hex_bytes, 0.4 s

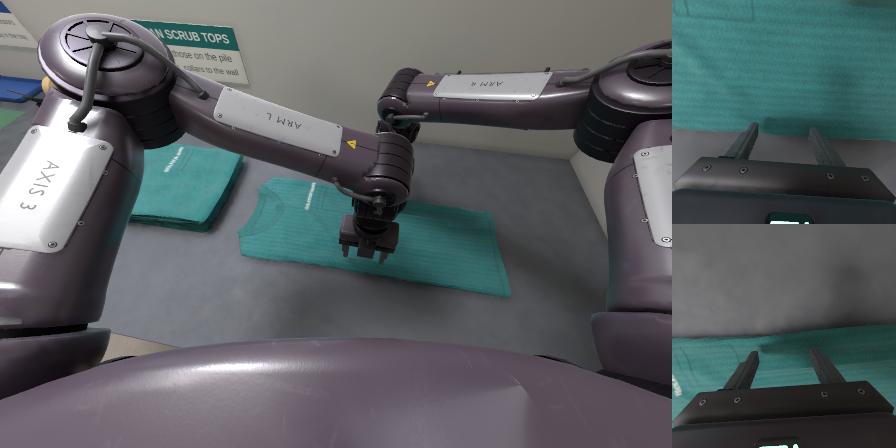R 130 520 432, 0 100 0, 98 0 -20, 72. L 64 510 241, 0 100 0, 98 0 -20, 72. Base. Head 0 57. Camera 566, 0 84 54, 100 0 0

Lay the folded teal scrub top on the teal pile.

7EA7699198008008005818218979207ED7FF7FF58A800800800800800
